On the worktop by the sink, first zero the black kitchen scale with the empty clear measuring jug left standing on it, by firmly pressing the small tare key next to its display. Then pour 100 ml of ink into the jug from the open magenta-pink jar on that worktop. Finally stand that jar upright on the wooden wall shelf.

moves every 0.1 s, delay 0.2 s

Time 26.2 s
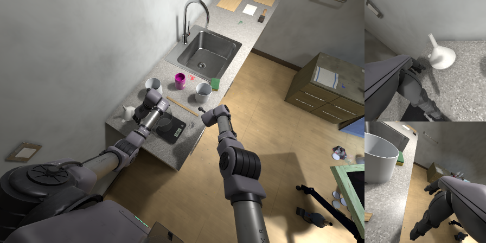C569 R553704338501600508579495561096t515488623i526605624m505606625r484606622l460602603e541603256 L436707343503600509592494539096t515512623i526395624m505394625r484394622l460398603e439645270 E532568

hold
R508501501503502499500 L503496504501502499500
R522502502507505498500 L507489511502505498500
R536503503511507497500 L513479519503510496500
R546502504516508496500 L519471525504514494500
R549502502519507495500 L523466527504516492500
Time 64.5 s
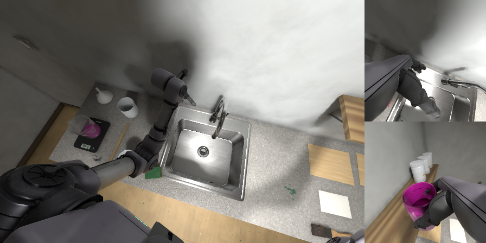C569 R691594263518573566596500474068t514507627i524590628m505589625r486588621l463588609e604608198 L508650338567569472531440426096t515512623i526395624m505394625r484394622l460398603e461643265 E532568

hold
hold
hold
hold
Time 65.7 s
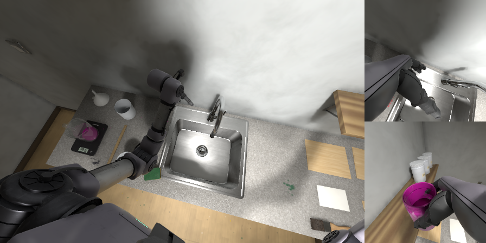C569 R689594275514573567598500480068t514507627i524590628m505589625r486588621l463588609e606608205 L502650338568569476535440428096t515512623i526395624m505394625r484394622l460398603e459643262 E528568

E387501
E407501
E440501
hold
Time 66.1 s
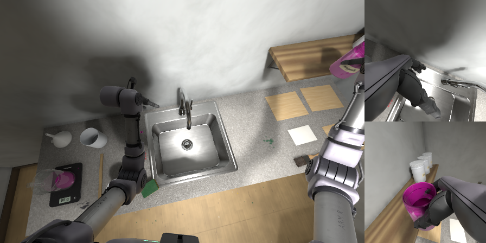C569 R651594355483573566597500526068t514507627i524590628m505589625r486588621l463588609e608608256 L455650328572569509564440451096t515512623i526395624m505394625r484394622l460398603e451643241 E502569

hold
hold
hold
hold
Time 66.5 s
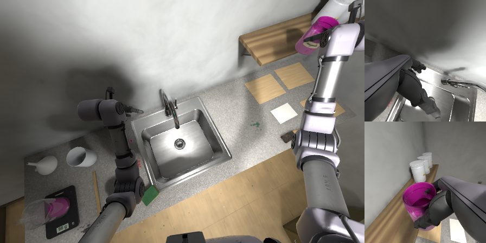C569 R631594377473573562592500540068t514507627i524590628m505589625r486588621l463588609e603608272 L441650321570569520570440462096t515512623i526395624m505394625r484394622l460398603e450643234 E493569

hold
R494500511
R487502523
R479503535
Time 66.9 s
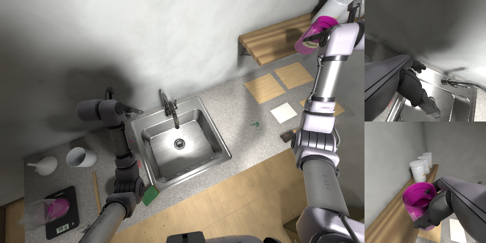C569 R630594377473574562592500540068t514507627i524590628m505589625r486588621l463588609e603608272 L441650321570569520570440462096t515512623i526395624m505394625r484394622l460398603e450643234 E493569

R476503541
R474504545
R475506544501500500500
R481514532
